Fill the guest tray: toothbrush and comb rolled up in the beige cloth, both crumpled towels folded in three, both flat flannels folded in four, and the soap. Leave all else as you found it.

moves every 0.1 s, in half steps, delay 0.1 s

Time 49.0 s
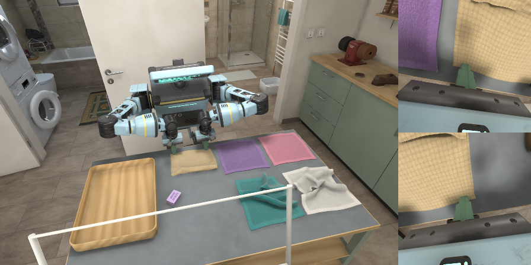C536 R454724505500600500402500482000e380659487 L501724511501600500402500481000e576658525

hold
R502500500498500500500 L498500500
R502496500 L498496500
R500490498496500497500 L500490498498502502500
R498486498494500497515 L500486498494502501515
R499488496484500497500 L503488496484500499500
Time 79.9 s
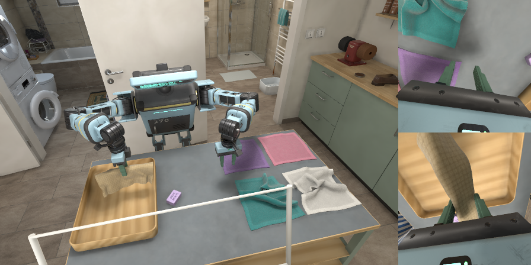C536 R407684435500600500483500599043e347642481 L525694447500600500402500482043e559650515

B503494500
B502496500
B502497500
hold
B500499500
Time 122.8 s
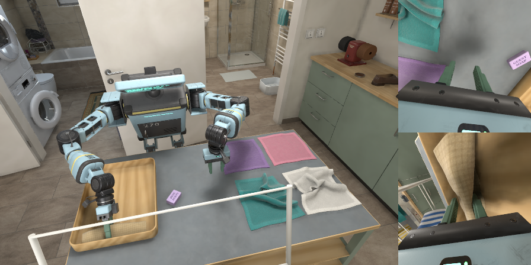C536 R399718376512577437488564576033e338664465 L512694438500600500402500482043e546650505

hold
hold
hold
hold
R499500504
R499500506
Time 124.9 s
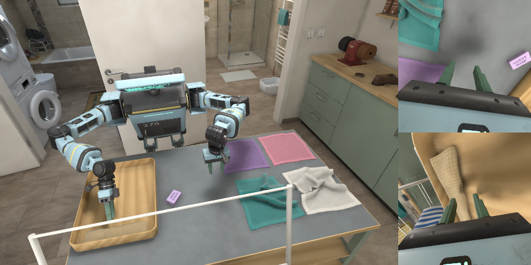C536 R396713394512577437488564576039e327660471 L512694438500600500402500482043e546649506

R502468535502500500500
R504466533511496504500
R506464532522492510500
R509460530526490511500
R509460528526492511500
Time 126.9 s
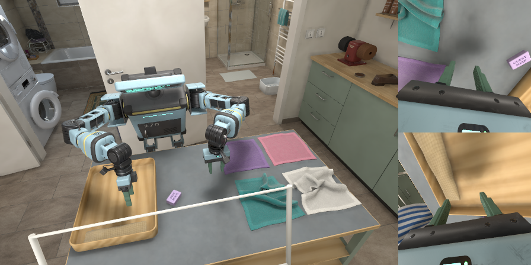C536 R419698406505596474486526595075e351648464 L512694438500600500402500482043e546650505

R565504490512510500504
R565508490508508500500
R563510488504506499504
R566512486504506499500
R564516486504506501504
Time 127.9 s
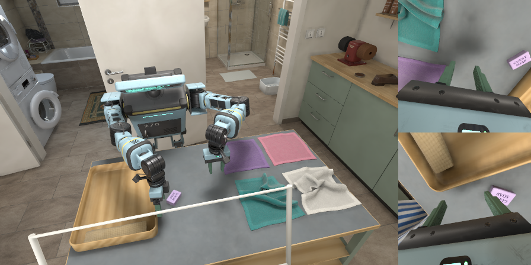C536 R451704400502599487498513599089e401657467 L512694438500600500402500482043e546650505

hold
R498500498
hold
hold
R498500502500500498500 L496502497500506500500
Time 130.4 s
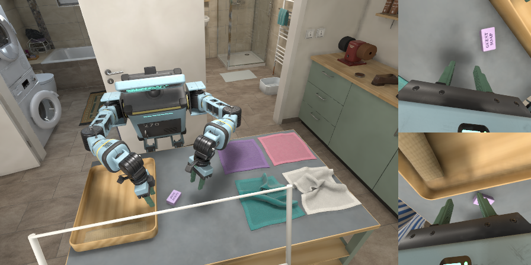C536 R440702408523597499487504599052e372656460 L487699422479597491440495580043e534657495

R488496510503496494496 L476504485493532505500
R488496510503496494500 L476504485493532503500
R488496510503496494497 L474504487493532503500
R490498508505496495500 L476506487495530503500
R491500506505496495500 L480506488495528503500
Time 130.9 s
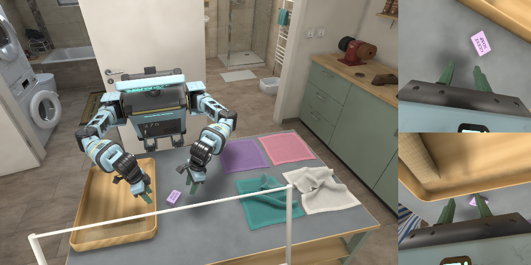C536 R437701410528596503484502599045e365657460 L481700419473596492464498593043e528660492

R493500505503498496500 L483504491495522503500
R493498505 L489502494497514504500e487496493
R497498504500500498500 L494500497500508502500
hold
R500502500
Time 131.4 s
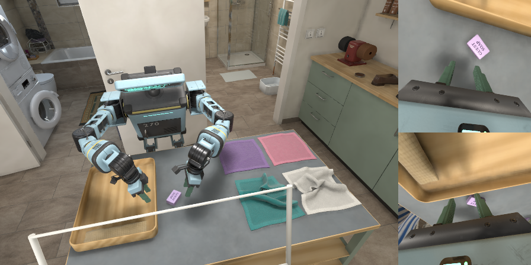C536 R435701412531595505482500598045e362658460 L477701417469595495482500598043e524661489

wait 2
L500500500
hold
B500503500
B499506500
B499509500
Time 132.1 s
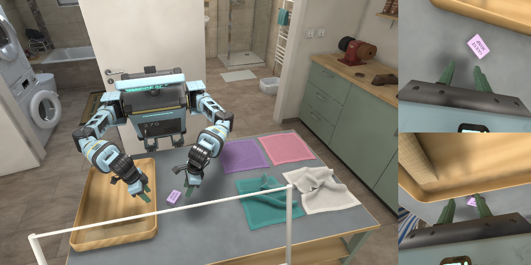C536 R436701412531595506482500598045e362658460 L477701417470595495482500598043e524661489

B499511500
B498514500
B498517500
B498520500
B498523500
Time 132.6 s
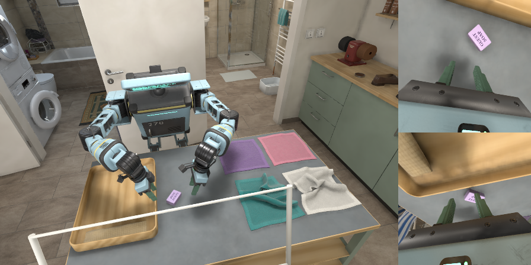C536 R443701414531595506482500598045e369658462 L485701419470595495482500598043e531661492

B497525500
B497527500
B497529500
B496531500
B496533500
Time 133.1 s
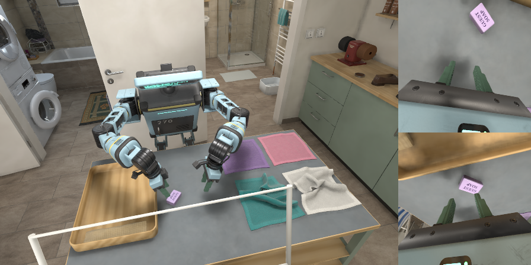C536 R457701418531595506482500598045e382658466 L499701423469595495482500598043e544661496

B496534500
B496536500
B496537499
B496538499
B496538500
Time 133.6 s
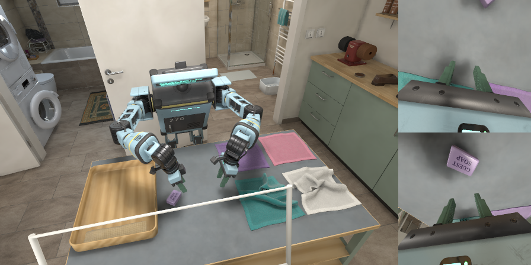C536 R476701424531595506482500598045e401658472 L517701429469595495482500598043e562661501

B496539500
B495540500
B495539500
B496539500
B496539500
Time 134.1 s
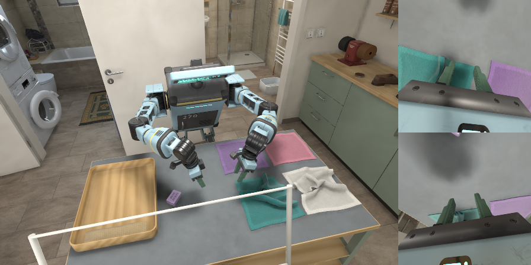C536 R496701431531595506482500598045e421658478 L538701435469595495482500598043e583661507

B496538500
B496538500
B496537500
B496535500
B496534500
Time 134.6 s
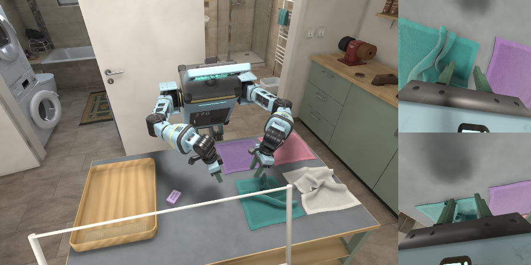C536 R516701436531595506482500598045e441658484 L558701441469595495482500598043e603661513

B496532500
B496531500
B497528500
B497526500
B497524500
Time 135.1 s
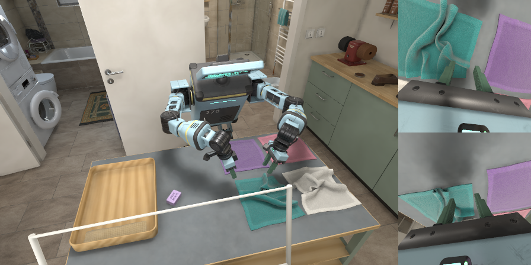C536 R533701441531595506482500598045e458658490 L574701446469595495482500598043e620661518

B498522499
B498519499
B498516500
B499513501
B499511500
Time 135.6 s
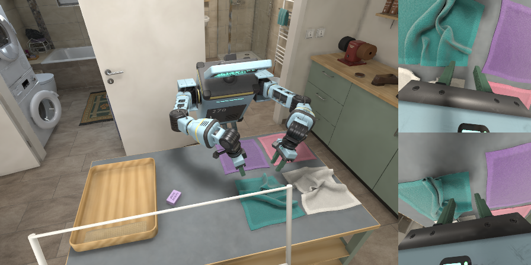C536 R542701444531595506482500598045e469658493 L583701449469595495482499598043e630661522

B499508500
B499504500
hold
hold
hold
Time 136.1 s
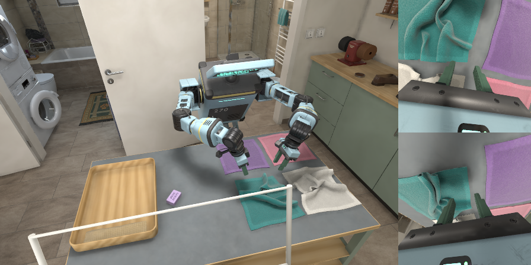C536 R545701445531595506482500598045e472658494 L587701450469595495482500598043e634661523

hold
hold
R496510499 L496510497
R491522496500500500497 L491522492
R487536494 L488534490
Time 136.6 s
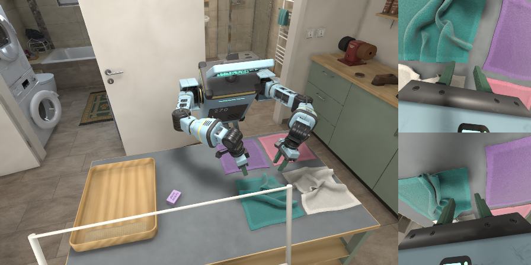C536 R545702445531595505482500598045e472658494 L586703450469595495482499598043e633661523

R485542491 L486540487
R485546493 L488546490
R489544494500498502500 L489544492
R493542497 L493540495498498500500
R496536497500500500500 L496536497
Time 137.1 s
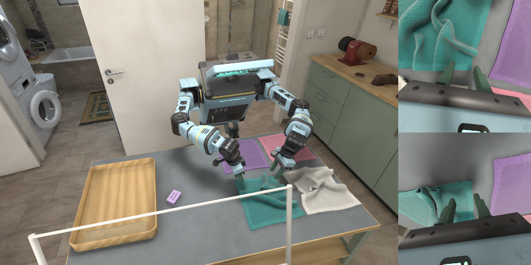C536 R541714443530595506481500598042e469664494 L583714447469595495482499598043e629667521

R498532500 L498532498500500500500
R500526500 L498526500
R500520500 L498518500
R500512498 L500512500
L500506500
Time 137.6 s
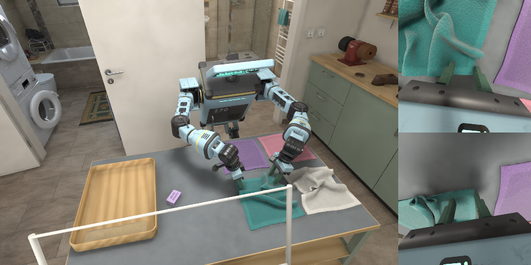C536 R541721443530595506482500598042e469668494 L583721446470595495482500598043e629671521

hold
hold
L500500500500500500497
R500502500 L500502500500500500508
R502504500 L498506500
R502506502 L498508500
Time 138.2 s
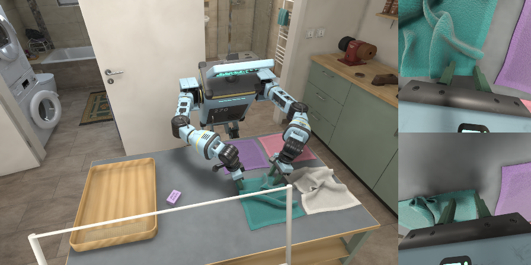C536 R541722443530595506482500598042e469668494 L583722446470595494482500598041e629672521

R502506502 L498508500
R500508500 L498508500
R500508498500500500496 L496508499500500500497
hold
R502508500 L498508500500500500497
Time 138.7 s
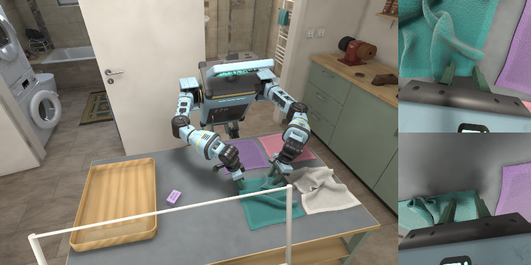C536 R541722443530595505482500598039e470669494 L582722446470595494481500598039e628672521

R502508500502500500497
hold
L498510500
R500508500500500500497 L498510500502502500497
hold
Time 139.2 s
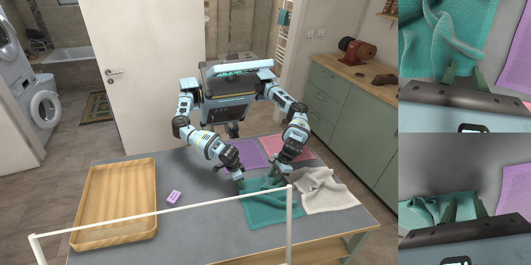C536 R541722443530595505482500598033e470669494 L582722446470595493481501598033e629672521

R500508500502500500496 L498508502502500500496
hold
R500510500500500500496 L498510500502500500496
hold
R500508502502500500497 L500510502500500500497
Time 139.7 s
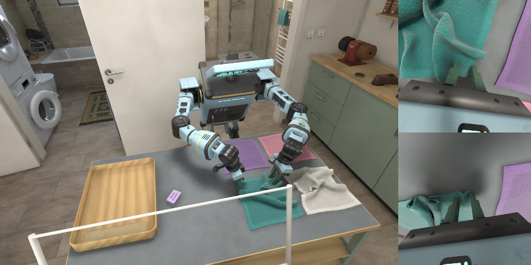C536 R542722443531595505482501598026e470669494 L582722446469595494481500598026e628673521

hold
R500510500502500502497 L500510502502500500497
hold
R500510500500500500496 L500510500502500498496
hold
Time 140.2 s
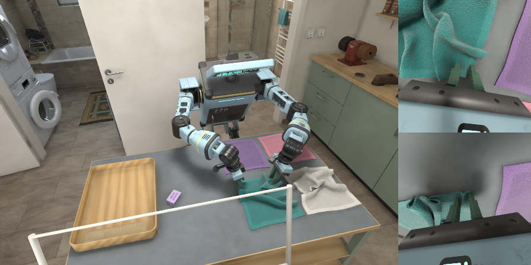C536 R542722443530595505482500598021e470669494 L582722446469595493481501598020e629673521

R500510502502500500496 L500510500502500500496
hold
R500510502502498500493 L500510502502502500493
R500510502502498500493 L500510502502502498493
hold
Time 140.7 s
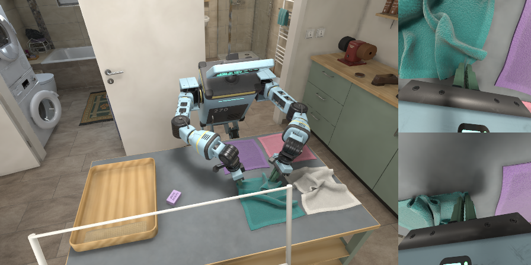C536 R542722443531595505481501598005e469669494 L582722446469595494482500598005e628673521

L500512500
hold
L500510500
hold
hold
L500510500500500500500
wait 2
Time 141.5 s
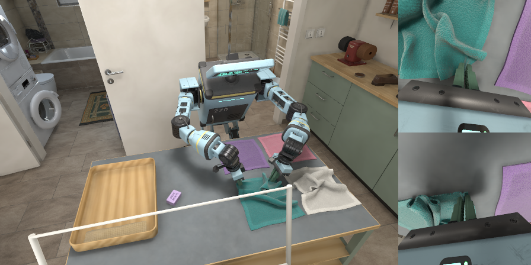C536 R542722443531595505481501598005e470669494 L582722446470595494482500598005e628673521

L500512500
hold
L500510500
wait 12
L500512500
hold
L500510500
hold
hold
hold
hold
hold
hold
hold
hold
L500512500
hold
L500510500
hold
hold
hold
hold
hold
hold
L500512500
hold
L500510500
hold
R500512500
hold
R500510500
hold
L500512500
hold
hold
R500506500 L500508500
R500502500 L500504502
R500494500 L500496502502498500500
R500486500 L502488502
R498476500500502502500 L504478503
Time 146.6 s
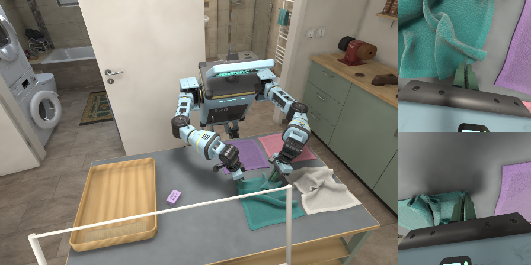C536 R542722443530595506481500598005e470669494 L582722446469595494481500598005e628672521

R498470500 L503470505498500498500
R498468500495500503500 L505468505497500495500
R496466499491500502500 L507466507495500493500
R494462499491500504500 L509462508493500493500
R494458499491500504500 L508458510493500493500
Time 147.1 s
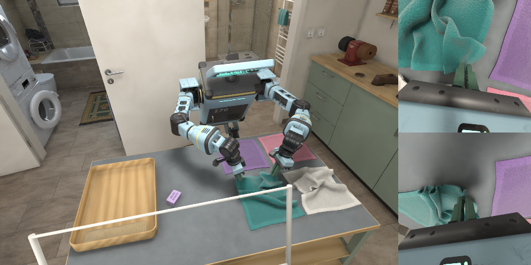C536 R541713443528596501482504598005e468664494 L583713448473596491481504598005e631669521

R496456499491500504500 L510458510493500493500
R496456499491500504500 L508456510493500493500e517468509
R496456499487500504500 L509456508489498492500
R496456499483502503500 L507454507485498491500
R496452499483502505500 L509454508486498489500
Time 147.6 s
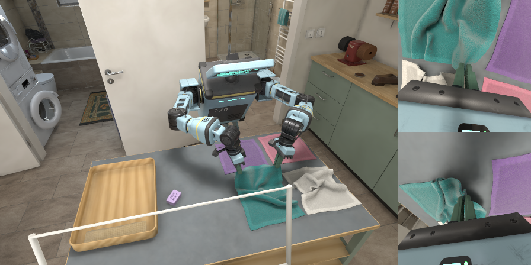C536 R539701443524597491482513597005e466657495 L586701450480597483481514597005e636661524

R498450500483502505500 L507452505486500489500
R498454500483502505500 L507454505486500489500
R498458500483502505500 L505458505488498490500
R498466502487500504500 L503466505491498492500
R498476502491500502500 L504476503493500495500
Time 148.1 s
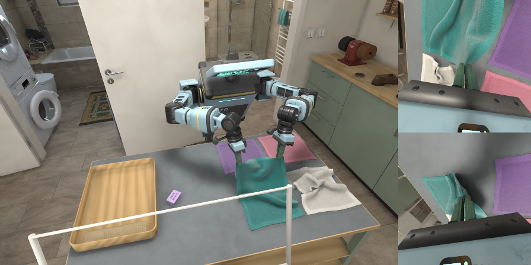C536 R539688443520595475483528594005e464649497 L588689452490595470482528594005e640654527

R500488500 L502488500
hold
L500500500
R500500500
hold
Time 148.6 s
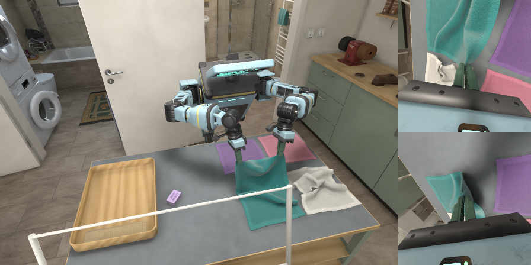C536 R539686443519594473483530594005e463647497 L588686452492594468482530594005e641652527

hold
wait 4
R500490498496500499500 L500490498496498497500e503486507
R500478498492500501500 L502478498493498497500
R498464498487502502500 L502464498489500496500
R499456496486502501500 L503456496487498494500
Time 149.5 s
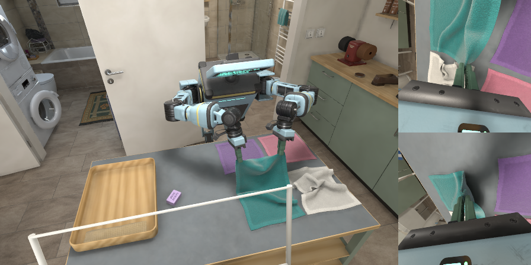C536 R539683443519593469483534592005e463646497 L588683452494593465482534592005e641650528

R499448494484502501500 L503446494483498491500
R497444493482502501500e495464513 L503444494481498490500
R497442495480502500500e493464515 L505442495481498492500
R499442496480502500500 L505442497483498493500
R499440494480502500500 L503440496481498490500
